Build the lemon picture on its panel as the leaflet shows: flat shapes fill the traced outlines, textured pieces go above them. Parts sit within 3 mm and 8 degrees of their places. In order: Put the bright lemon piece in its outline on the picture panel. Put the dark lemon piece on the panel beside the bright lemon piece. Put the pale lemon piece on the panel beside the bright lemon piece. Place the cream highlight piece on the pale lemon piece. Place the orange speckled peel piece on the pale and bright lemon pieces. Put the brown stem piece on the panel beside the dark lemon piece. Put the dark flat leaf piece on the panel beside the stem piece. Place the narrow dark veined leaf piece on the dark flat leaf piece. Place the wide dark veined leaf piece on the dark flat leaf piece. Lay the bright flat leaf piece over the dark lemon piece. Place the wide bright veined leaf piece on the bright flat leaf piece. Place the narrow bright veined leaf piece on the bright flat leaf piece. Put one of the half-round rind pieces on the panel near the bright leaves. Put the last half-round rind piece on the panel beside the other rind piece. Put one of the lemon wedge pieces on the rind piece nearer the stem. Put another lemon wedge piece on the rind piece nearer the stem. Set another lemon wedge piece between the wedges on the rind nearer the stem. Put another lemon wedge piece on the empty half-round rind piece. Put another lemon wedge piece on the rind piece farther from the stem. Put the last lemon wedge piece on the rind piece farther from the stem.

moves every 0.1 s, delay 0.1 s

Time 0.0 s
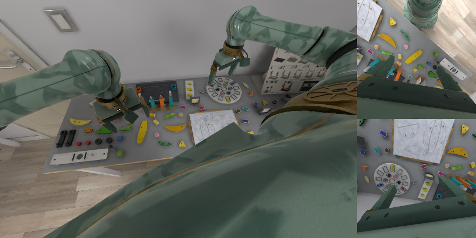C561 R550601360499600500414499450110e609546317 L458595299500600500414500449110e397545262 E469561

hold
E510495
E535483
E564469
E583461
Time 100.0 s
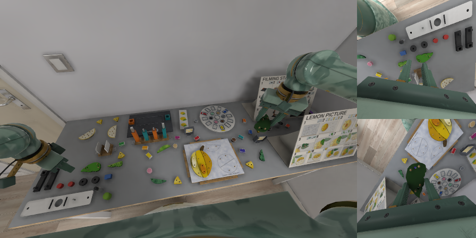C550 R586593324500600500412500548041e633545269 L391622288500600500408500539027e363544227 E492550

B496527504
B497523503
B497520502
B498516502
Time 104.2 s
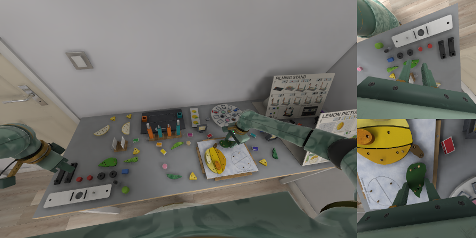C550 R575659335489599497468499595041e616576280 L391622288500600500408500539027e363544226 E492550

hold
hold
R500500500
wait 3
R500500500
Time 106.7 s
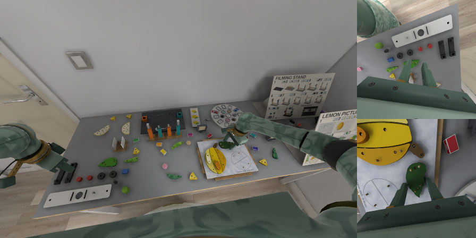C550 R575663335489599497468499595049e615577281 L391622288500600500408500539027e363544226 E492550

hold
R500496499
R500491499
R504485500501499497500
R511480499503496491500
R523475496503491490500
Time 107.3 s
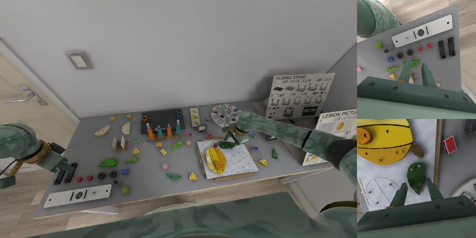C550 R575659335490599498467499595049e616576280 L391622288500600500408500539027e363544226 E492550

R537471491501484494500
R548474487500479498500
R555483485500475500500
R558492485499473500500
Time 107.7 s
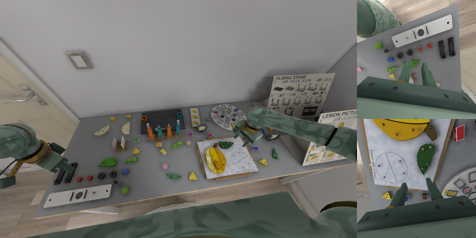C550 R589648332500600500448500585049e625566275 L391622288500600500408500539027e363544226 E492550

R559497485499473500500
R559500484499474500500
R559502484500473500500
R556504485500474500500
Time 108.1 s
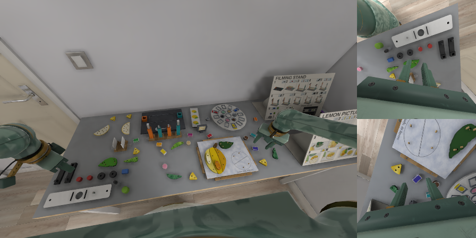C550 R614646326500600500419500559049e633556265 L391622288500600500408500539027e363544226 E492550

R550508487500477500500
R538510490499482500500
R525510493500488500500
R513509496500494500500
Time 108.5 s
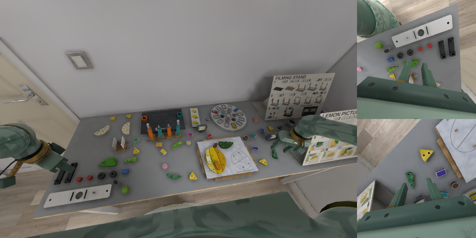C550 R636650320499600500404499528049e634553261 L391622288500600500408500539027e363544226 E492550

R505507498500498499500
R501506499
R499504500
R499502500
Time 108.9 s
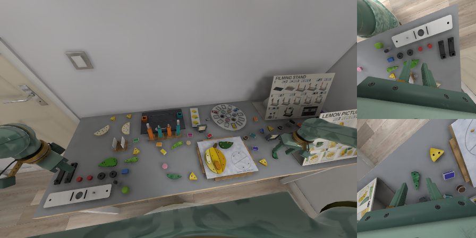C550 R638653319500600500403500524049e634554261 L391622288500600500408500539027e363544226 E492550

hold
hold
hold
R502507501500500500491
R503514501500501500500
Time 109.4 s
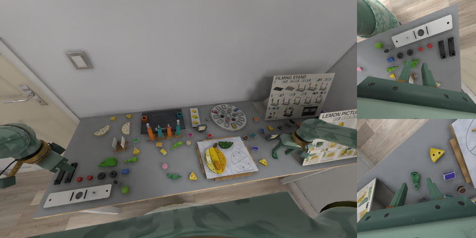C550 R638654319500600500403500524049e634556262 L391622288500600500408500539027e363544226 E492550

R502519501
R502521501500501500500
R501519501
R500515500
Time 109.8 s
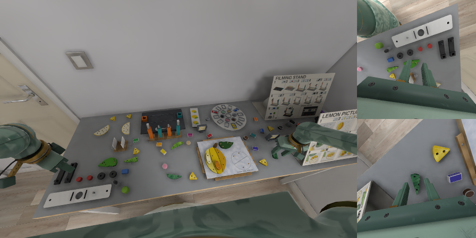C550 R639661320500600500403500525040e631561264 L391622288500600500408500539027e363544226 E492550

R500510500
R500506500
hold
hold
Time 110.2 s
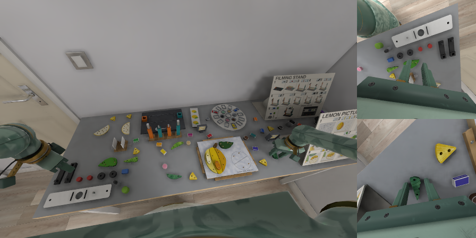C550 R639666320500600500403500526040e630565265 L391622288500600500408500539027e363544226 E492550

hold
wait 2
R500500500500500500470
hold
hold
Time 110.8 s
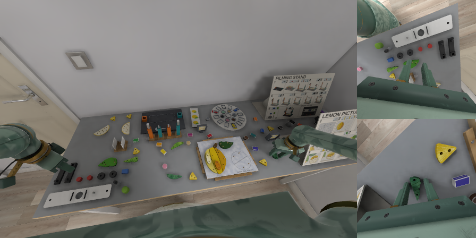C550 R639666320500600500403500526024e630565265 L391622288500600500408500539027e363544226 E492550

hold
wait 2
R500496499
R500491499
R496487499500502500500
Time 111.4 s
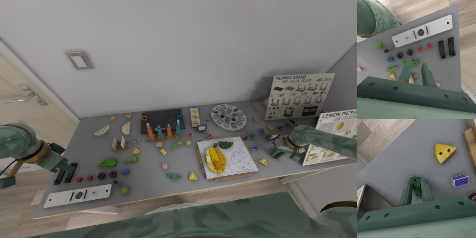C550 R639665320500600500403500526023e630564265 L391622288500600500408500539027e363544226 E492550

R487486499500504500500
R474485500500509500500
R460481502500516500500
R451480505500522500500
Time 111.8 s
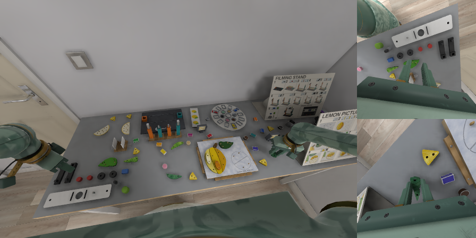C550 R631659320500600500406500535023e632560263 L391622288500600500408500539027e363544226 E492550

R447483509500524501500
R447487513500525501500
R447490516500525500500e490511518
R447493519500525500500
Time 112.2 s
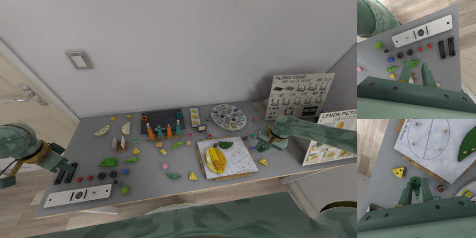C550 R606652325500600500427500569023e630560267 L391622288500600500408500539027e363544226 E492550

R448495520500524500500
R447499519501524500500
R447501518501525500500
R449504514501523500500
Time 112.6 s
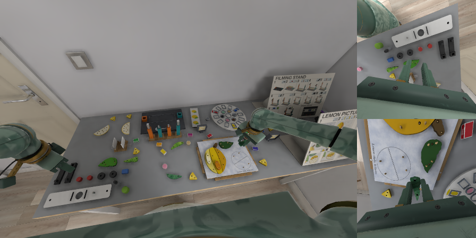C550 R584651333500600500456500590023e622569278 L391622288500600500408500539027e363544226 E492550

R453505511501519500500
R463505507501513500500
R475505503500507501500
R486505501
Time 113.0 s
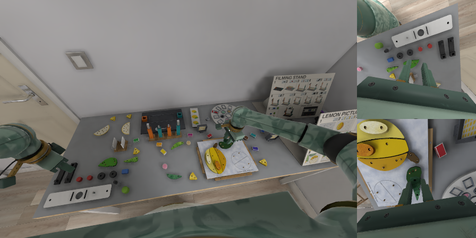C550 R568653337500600500475500597023e613575285 L391622288500600500408500539027e363544226 E492550

R495505500
R499505500
R500504499
R500502499
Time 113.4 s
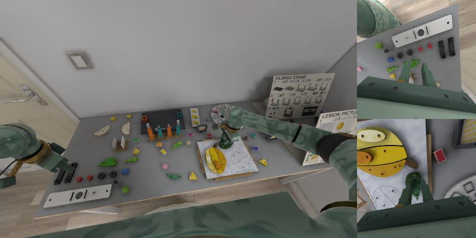C550 R566655337500600500476500597023e612577285 L391622288500600500408500539027e363544226 E492550

hold
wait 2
R499502500500499500500
R498504499500498500500
R498504499500498499500
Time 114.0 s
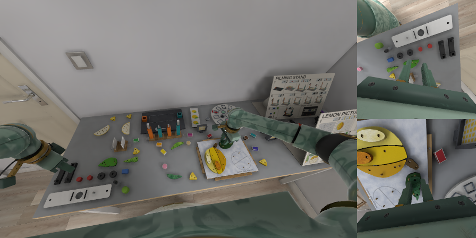C550 R566656337499600500475500597023e611577285 L391622288500600500408500539027e363544226 E492550

R500503500
R501503500500499500500
R501503499
R501503500
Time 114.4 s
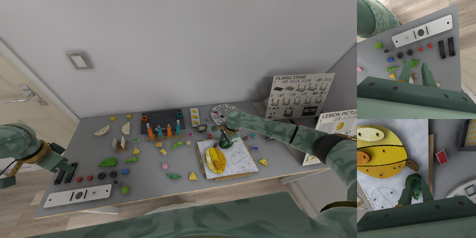C550 R566658336500600500473500596023e611578285 L391622288500600500408500539027e363544226 E492550

R502503500
R501502500
hold
R500500500
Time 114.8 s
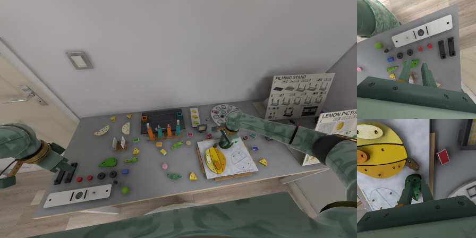C550 R567659337500600500473500596023e610578285 L391622288500600500408500539027e363544226 E492550

hold
hold
R500500499500500500510 L510502500500504500510
R500499499500500500509 L523505500500509500500
L539509501500514500500
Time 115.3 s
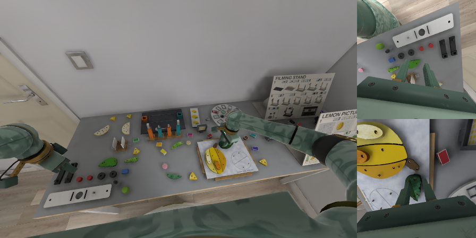C550 R567659337500600500473500596032e611578285 L394623288500600500410500543037e363545227 E492550

R500498500 L551511502500518500500
R500494500 L556512502500521500500
R501488500 L557513502500522500500
R504482497500499500500 L557513501500521500500
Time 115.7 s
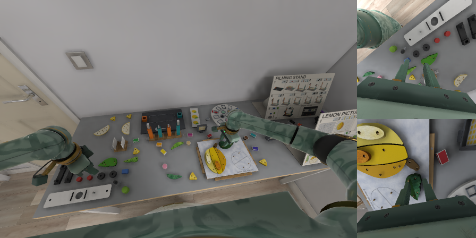C550 R567657336500600500473500596032e611577285 L418629290500600500427500569037e367554244 E492550

R508476493500498500500 L558512501500521500500
R516465487500496500500 L557512501500521500500e528521547
R523456481500494500500 L557513501500521499500
R529453476499492500500 L557512502501521499500
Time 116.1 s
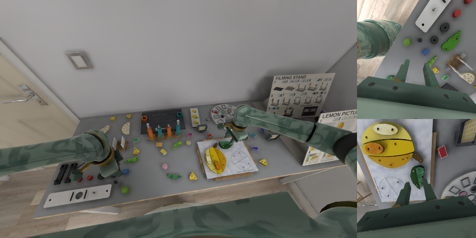C550 R572645333500600501468499595032e617571282 L440634290499600500449500586037e375561259 E492550

R531456473499491500500 L557512501501521499500
R530462474499491500500 L557513501500521500500
R527468477499492500500 L557513501500521500500
R520477483499494500500 L556515502500521499500
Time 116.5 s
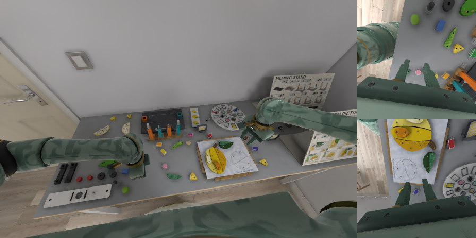C550 R584627322500600501457499590032e630556271 L464639291499600500477500597037e393570276 E492550

R513485488 L554516502500521499500
R506493494499498500500 L548518501500518499500
L541519501501515499500
R501499500 L528516501501511499500
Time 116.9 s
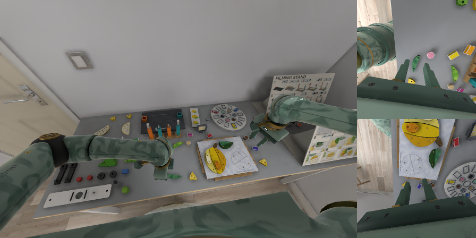C550 R588622318500600500452500588032e634549265 L486647292499600499506501600037e414578286 E492550

L516512501501506499500
L506509501
L501508500500501500500
L499505500
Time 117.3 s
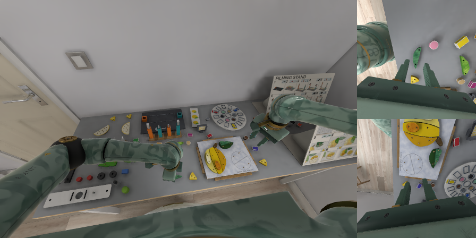C550 R589622318500600500452500588032e634549265 L492652292500600500514500599037e423582286 E492550

L500503500
hold
hold
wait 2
L500506499
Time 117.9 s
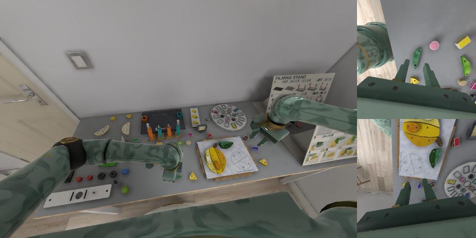C550 R589622318500600500452500588032e634549265 L492653292500600500515500599037e423583285 E492550

L500514499500499499500
L500520498
L500521499500499500500
L500519499
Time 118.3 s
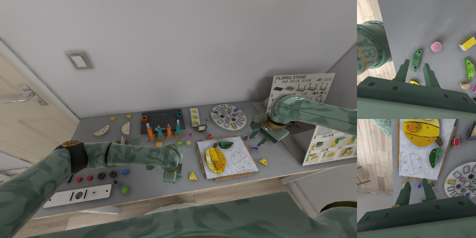C550 R589622318500600500452500588032e634549265 L492659292500600500514500599037e423585283 E492550

L500515499
L500510500
L500505500
L500502500
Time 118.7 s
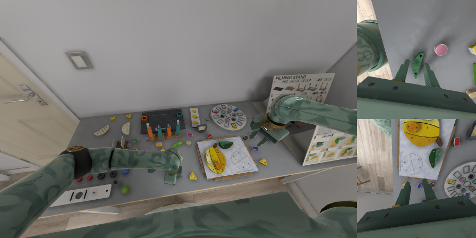C550 R589622318500600500452500588032e634549265 L492665292500600499513501599037e425589281 E492550

hold
hold
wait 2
L500500500500500500471
hold
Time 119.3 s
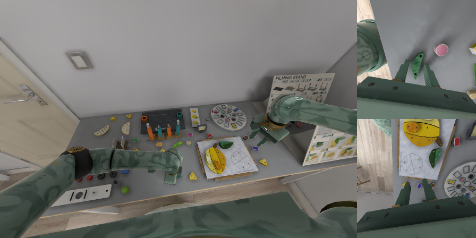C550 R589622318500600500452500588032e634549265 L492666292500600500513500599037e425589281 E492550

L500499499
hold
hold
hold
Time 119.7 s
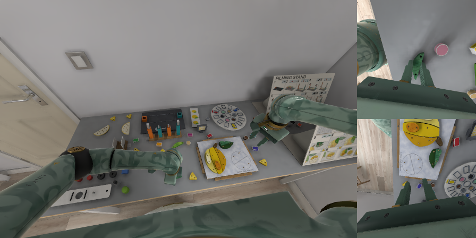C550 R589622318500600500452500588032e634549265 L492666292500600500513500599019e425589281 E492550

L500497500
L500491500
L499486502500498500500
L499482505500495500500
L498476512500490500500
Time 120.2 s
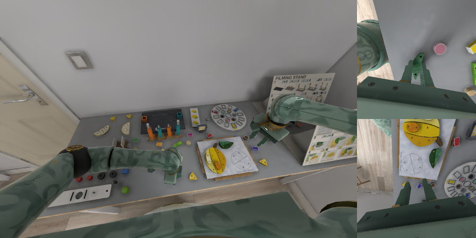C550 R589622318500600500452500588032e634549265 L492663292500600500512500599019e424588282 E492550

L496468521500482500500
L495466527500477500500
L495472528500476500500
L496481524500480501500
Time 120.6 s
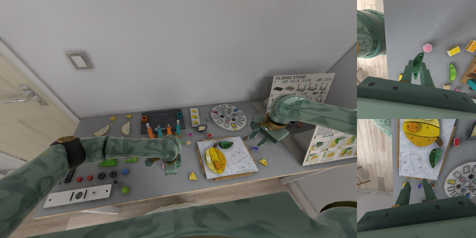C550 R589622318500600500452500588032e634549265 L491649302501600500484500599019e422579287 E492550

L497489517500486501500
L498494510500492500500
hold
hold
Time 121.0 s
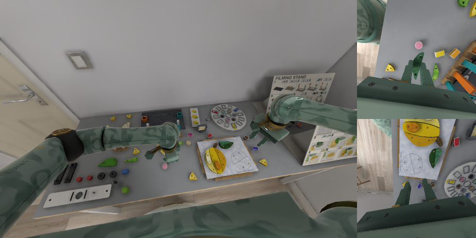C550 R589622318500600500452500588032e634549264 L490644308500600500466500594019e422576289 E492550

hold
hold
B500500499
B502497493
B505492480
